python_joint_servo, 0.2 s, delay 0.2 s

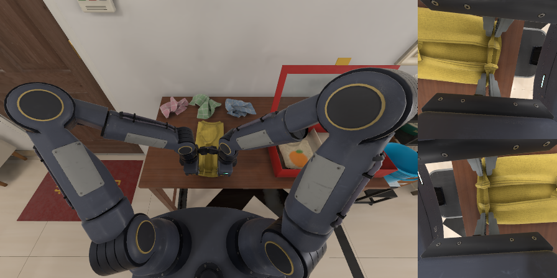R joints -29 31 -2 126 -21 30 -43, 326 -47 22, 1 12 -99, 100 -1 1, 6. L joints 11 41 45 126 -58 48 -13, 330 53 21, 0 -12 -99, -100 1 0, 6. Torso joints 425. Base. Head 0 54. Camera 45 0 649, 58 0 -81, 0 -100 0
right.servo_j([-0.507, 0.545, -0.037, 2.200, -0.374, 0.524, -0.753])
right.gripper.move(0.006)
left.servo_j([0.199, 0.709, 0.791, 2.193, -1.014, 0.839, -0.231])
left.gripper.move(0.006)
torso.move(0.425)
base.move(0.000, 0.000, 0.000)
head.move(0.001, 0.948)

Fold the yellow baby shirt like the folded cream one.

right.servo_j([-0.487, 0.501, -0.006, 2.150, -0.346, 0.621, -0.795])
right.gripper.move(0.004)
left.servo_j([0.223, 0.670, 0.843, 2.148, -0.932, 0.900, -0.307])
left.gripper.move(0.003)
head.move(0.003, 0.948)
